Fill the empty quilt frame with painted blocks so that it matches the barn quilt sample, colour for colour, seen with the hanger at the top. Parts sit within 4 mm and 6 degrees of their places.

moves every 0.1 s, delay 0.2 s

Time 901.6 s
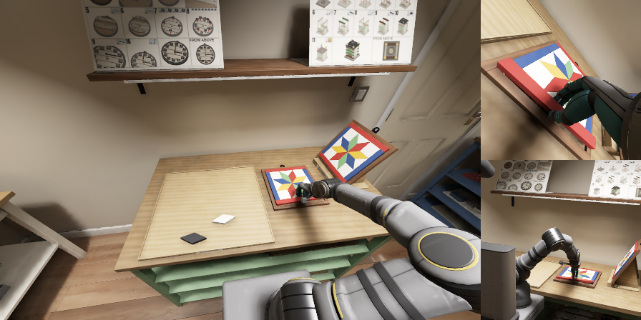C539 R571651366500600499485501599017t513524605i520554605m505554605e582567272

R502500501
R504500501
R504500502500501501500
R503500501t501507498i499497499m500498499
Rt500502500i500499500m500499500
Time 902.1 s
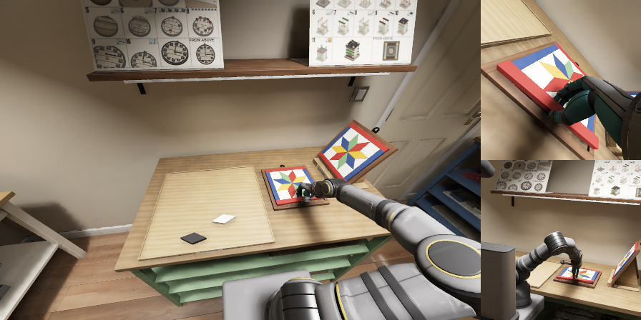C539 R572651366495600498485501599017t513524605i520554605m505554605e586571270

Rt500499500i500501500m500501500
Rt500499500i500501500m500501500
Rt500498500i500502500m500502500
Rt500498500i500502500m500503500
Rt500496500i500504500m500504500
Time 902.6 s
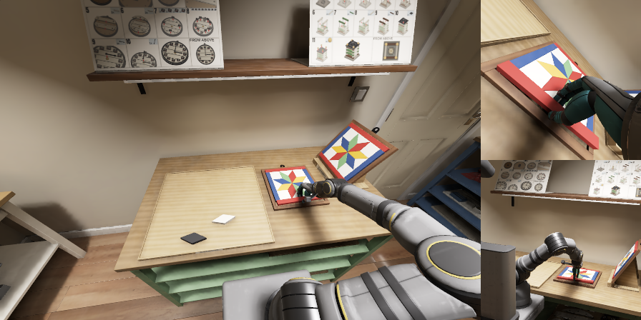C539 R572651366494600498486501599021t513522605i520555606m506556605e586571270

Ri500504500
hold
Rt500499500
hold
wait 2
R500499501
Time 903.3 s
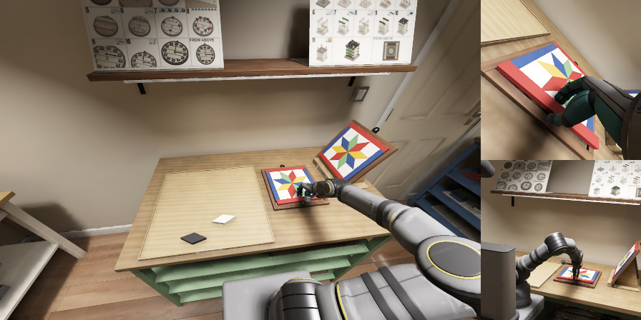C539 R572651366494600498486501599029t513518605i520560606m506560605e586571270

hold
R500497501
R500497500
R500497500
hold
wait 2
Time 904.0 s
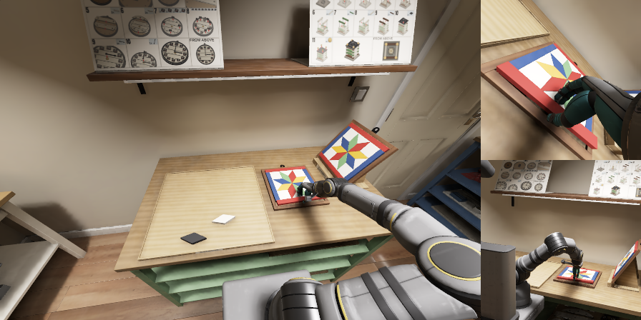C539 R572650366494600498486501599029t513518605i520560606m506560605e586571270

R502496504500505499500
R506493507500511499500
R512494512500523499500
R519497515499535498500t500498500i500502500m500502501
R524497515499545498500t500495500i500505500m500506501e434461538
R528493513500552497500m500506500e429467537
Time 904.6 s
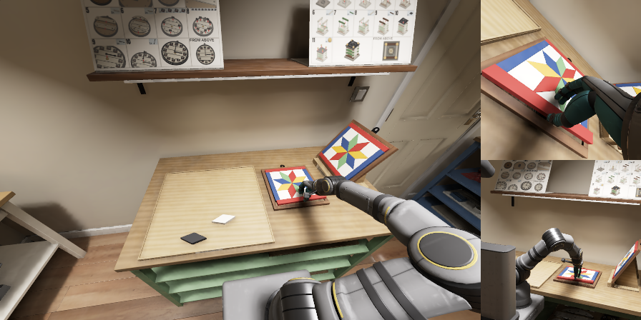C539 R575649369495600498505502600030t513518605i520561606m506560605e578564275

R529487506501556496500e437477530
R527484499502557496500e451486521
R523484492501555495500e467492514
R518487487500551496500
R512491487500541497500
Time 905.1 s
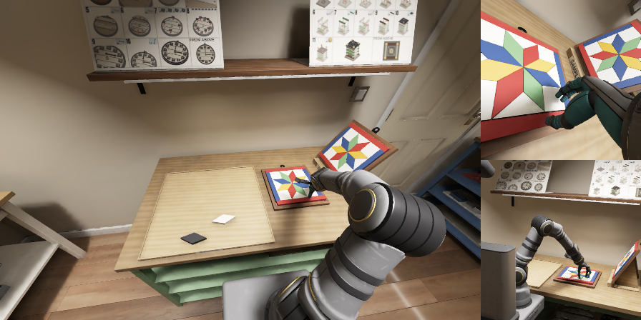C540 R583649370497600499564503577039t512514605i520565606m506566605e557558284

R507496488499530498500
R503503492499517498500
R501509496
R501511498
R500510500
